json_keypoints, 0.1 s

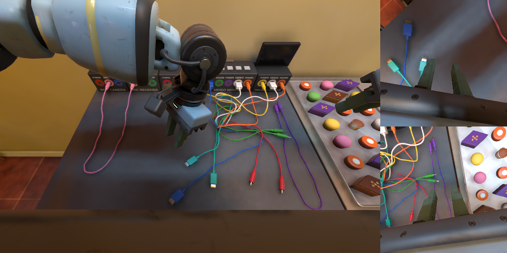R 416 -346 183, 34 1 -94, 1 -100 0, 27. L 390 39 99, -19 27 -94, 81 59 0, 30. Base. Head 0 55. Camera 193 0 430, 57 0 -82, 0 -100 0
{"right": {"points": [374.7, -346.8, 296.0, 415.8, -322.8, 183.4, 416.1, -369.5, 183.2]}, "left": {"points": [413.3, 6.6, 211.8, 410.2, 54.0, 98.8, 369.6, 24.5, 98.7]}, "base": [0.0, 0.0, 0.000], "head": [0.001, 0.964]}

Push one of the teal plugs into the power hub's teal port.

{"right": {"points": [374.7, -346.8, 296.0, 415.8, -322.7, 183.4, 416.0, -369.5, 183.2]}, "left": {"points": [413.3, 7.0, 211.8, 410.3, 54.4, 98.8, 369.7, 24.9, 98.7]}, "base": [0.0, -29.0, 0.002], "head": [0.001, 0.963]}
